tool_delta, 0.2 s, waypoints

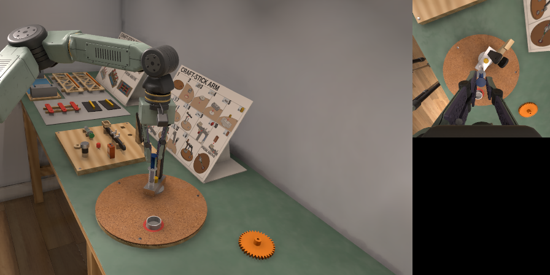R -84 427 749, 0 100 0, 95 0 31, 18. Base. Camera 560, 6 44 90, 99 -13 0

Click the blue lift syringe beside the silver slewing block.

R500500499500500500515 B500500500
